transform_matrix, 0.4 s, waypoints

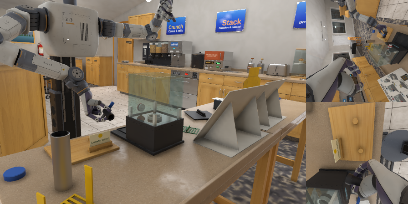R 489 -44 901, 65 69 -33, -19 -28 -94, 24, tips 15 27 124, 23 65 125, 6 65 125, -10 43 56, -22 42 51. L 497 349 1357, 76 0 -65, 0 100 0, 25, tips 15 -27 124, 24 -67 125, 6 -67 126, -10 -40 66, -21 -39 59. Camera 1266 -516 1174, -70 68 -23, 69 72 4
right matrix: 0.739 -0.189 0.647 0.489 -0.672 -0.281 0.686 -0.044 0.052 -0.941 -0.334 0.901; gripper: 0.024; thumb: 0.015 0.027 0.124; index: 0.023 0.065 0.125; middle: 0.006 0.065 0.125; ring: -0.010 0.043 0.056; little: -0.022 0.042 0.051
left matrix: -0.650 -0.002 0.760 0.497 -0.002 1.000 0.001 0.349 -0.760 -0.001 -0.650 1.357; gripper: 0.025; thumb: 0.015 -0.027 0.124; index: 0.024 -0.067 0.125; middle: 0.006 -0.067 0.126; ring: -0.010 -0.040 0.066; little: -0.021 -0.039 0.059

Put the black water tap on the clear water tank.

right matrix: 0.789 -0.088 0.608 0.477 -0.612 -0.016 0.791 0.026 -0.060 -0.996 -0.067 0.913; gripper: 0.008; thumb: 0.015 0.058 0.112; index: 0.022 0.051 0.121; middle: 0.006 0.052 0.119; ring: -0.011 0.042 0.056; little: -0.021 0.041 0.051
left matrix: -0.650 -0.002 0.760 0.498 -0.002 1.000 0.001 0.350 -0.760 -0.001 -0.650 1.356; little: -0.021 -0.040 0.059
